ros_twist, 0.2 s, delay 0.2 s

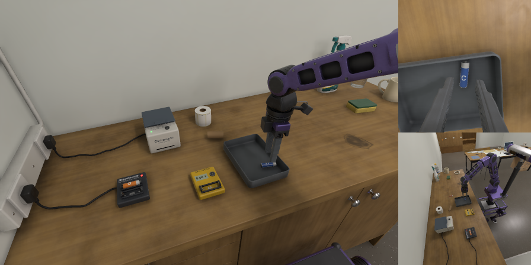R 474 106 61, 0 0 -100, -98 21 0, 32. Camera 59 453 532, 77 -22 -60, -31 -95 -5

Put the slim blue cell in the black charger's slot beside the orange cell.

twist: {linear: {x: -0.002, y: -0.005, z: -0.071}, angular: {x: 0.00, y: 0.00, z: 0.00}}
gripper: {position: 0.032}
